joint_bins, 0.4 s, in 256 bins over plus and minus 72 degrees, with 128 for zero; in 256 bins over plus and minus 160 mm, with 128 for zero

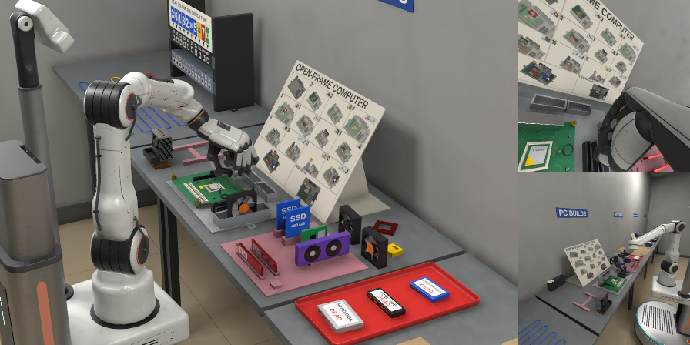R joints -41 -4 116 -68 78 75, 505 192 904, 7 -6 -100, 80 -60 9, 3, tips 24 49 155, 25 83 157, 9 64 91, -14 60 82, -31 58 74. Torso joints 326. Base. Camera -586 -1582 1888, 50 76 -42, 83 -55 0

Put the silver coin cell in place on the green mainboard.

120 140 124 127 129 140 0 128 128 128 128 128 128 128 128 128 128 128 128 128 128 128 128 128 128 128
